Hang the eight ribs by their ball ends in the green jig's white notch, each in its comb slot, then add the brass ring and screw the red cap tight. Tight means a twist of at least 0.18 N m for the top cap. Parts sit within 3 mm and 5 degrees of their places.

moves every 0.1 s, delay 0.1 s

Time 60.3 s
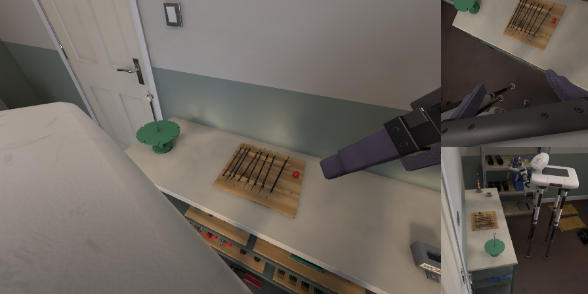C539 R538540283477587543596514523110e584550199 E546539

hold
R500498500
R500493500e500493500
R500486500e500485500
R500479500e500479500
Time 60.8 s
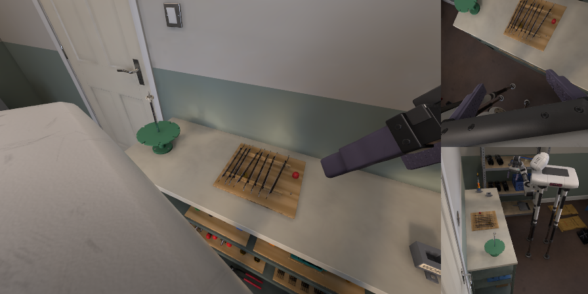C539 R538539283477587543596514523110e584551199 E546539

R500474500e499476501
R500476500e499477501
R500479500e500479500
R500479500e500479500
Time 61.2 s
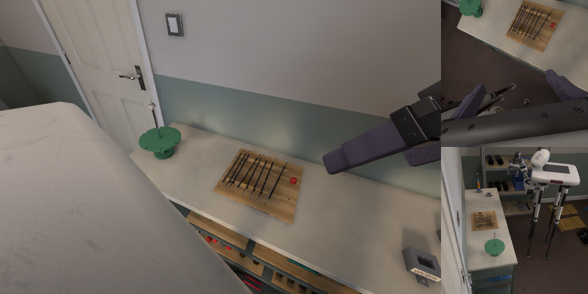C539 R538538283477587543596514523110e584550199 E546539

R500480500e500480500
R500481500e500481500
R500481500e500481500
R500481500e500481500
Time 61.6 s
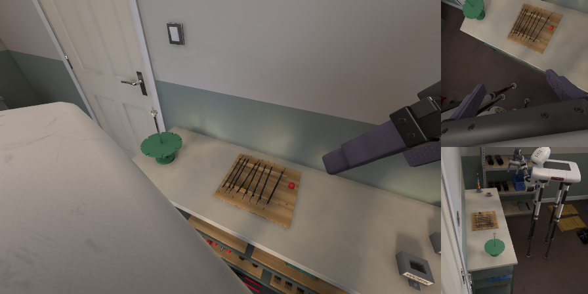C539 R538538283477587543596514523110e584550199 E546539

R500481500e500481500
R500481500e500481500
R500482500e500481500
R500486500e501484499
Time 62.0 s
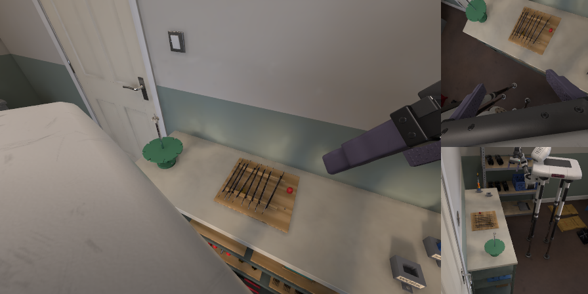C539 R538538283477587543596514523110e584550199 E546539

R500493500e501491498
hold
hold
hold
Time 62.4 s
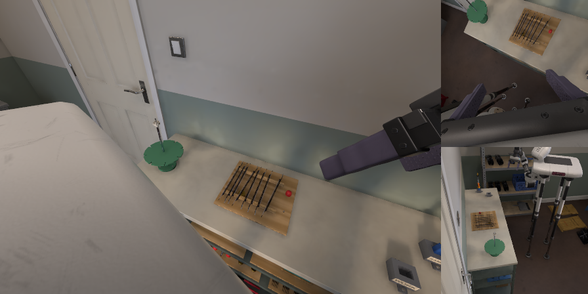C539 R538540283477587543596514523110e584550198 E546539

hold
hold
B500502500
B500506500
B499512499
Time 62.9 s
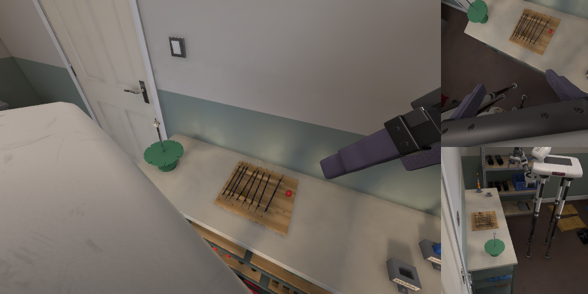C539 R538540283477587543596514523110e584550199 E546539

B498517499
B498522499
B498526498
B498531498
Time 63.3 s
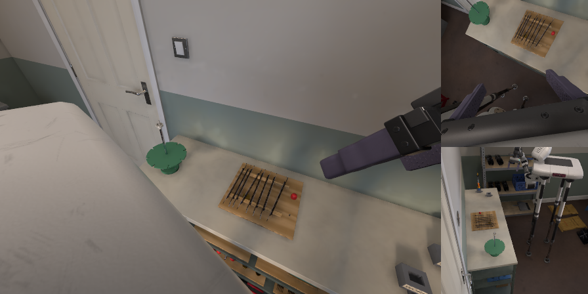C539 R538540283477587543596514523110e585550198 E546539

B498535498
B498538498
B497540497
B497541497
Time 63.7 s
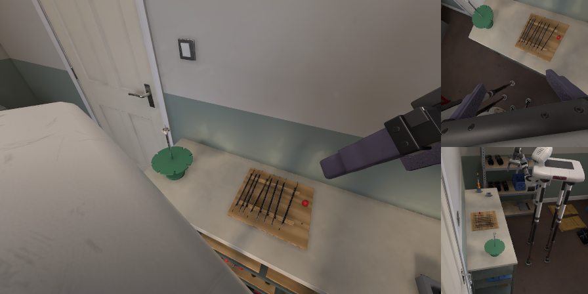C539 R538540283477587543596514523110e586550197 E546539

B497542497
B497543498
B497544498
B497543497
